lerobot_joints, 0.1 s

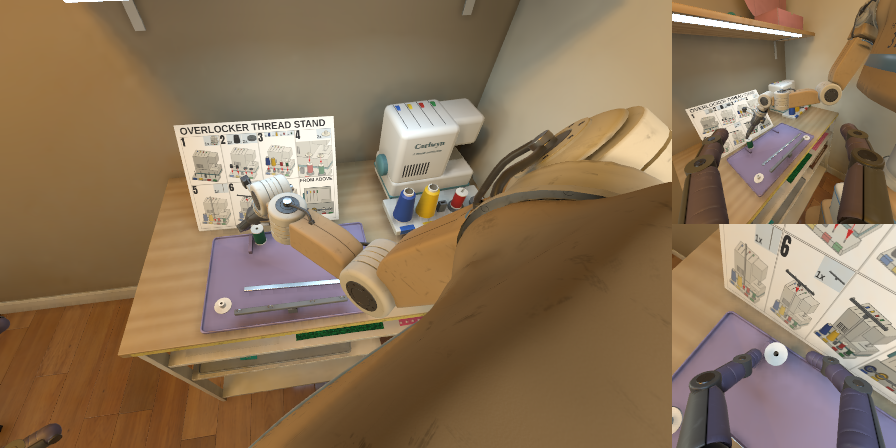R joints 23 -4 1 69 16 -59 82, 555 -294 100, 53 -8 -85, -15 -99 1, 51, tips 0 -34 146, 0 33 147. L joints 26 44 -20 109 -62 29 134, 346 112 392, 1 -99 -13, -100 -1 -2, 126, tips 0 75 146, 0 -74 147. Torso joints 661. Base. Head -48 52. Camera 66 -54 724, 41 -46 -79, -74 -67 0
{"right_j1.pos": 23.1, "right_j2.pos": -3.8, "right_j3.pos": 0.5, "right_j4.pos": 69.4, "right_j5.pos": 16.4, "right_j6.pos": -59.0, "right_j7.pos": 81.7, "right_grip.pos": 40, "right_thumb_x.pos": 0.0, "right_thumb_y.pos": -34.0, "right_thumb_z.pos": 146.0, "right_index_x.pos": 0.0, "right_index_y.pos": 33.5, "right_index_z.pos": 146.5, "left_j1.pos": 26.3, "left_j2.pos": 43.9, "left_j3.pos": -19.6, "left_j4.pos": 109.2, "left_j5.pos": -62.2, "left_j6.pos": 29.3, "left_j7.pos": 134.1, "left_grip.pos": 100, "left_thumb_x.pos": 0.0, "left_thumb_y.pos": 74.6, "left_thumb_z.pos": 146.0, "left_index_x.pos": 0.0, "left_index_y.pos": -74.1, "left_index_z.pos": 146.5, "t1.pos": 661.0, "forward.pos": 0.0, "left.pos": 0.0, "turn_left.pos": 0.0, "pan.pos": -47.9, "tilt.pos": 51.7}

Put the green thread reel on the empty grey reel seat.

{"right_j1.pos": 23.6, "right_j2.pos": -4.6, "right_j3.pos": 0.8, "right_j4.pos": 68.0, "right_j5.pos": 15.5, "right_j6.pos": -57.3, "right_j7.pos": 81.6, "right_grip.pos": 41, "right_thumb_x.pos": 0.0, "right_thumb_y.pos": -34.2, "right_thumb_z.pos": 146.0, "right_index_x.pos": 0.0, "right_index_y.pos": 33.8, "right_index_z.pos": 146.6, "left_j1.pos": 26.3, "left_j2.pos": 43.9, "left_j3.pos": -19.6, "left_j4.pos": 109.2, "left_j5.pos": -62.2, "left_j6.pos": 29.3, "left_j7.pos": 134.1, "left_grip.pos": 100, "left_thumb_x.pos": 0.0, "left_thumb_y.pos": 74.6, "left_thumb_z.pos": 146.0, "left_index_x.pos": 0.0, "left_index_y.pos": -74.1, "left_index_z.pos": 146.5, "t1.pos": 661.0, "forward.pos": -0.1, "left.pos": -0.2, "turn_left.pos": 0.0, "pan.pos": -47.9, "tilt.pos": 51.7}
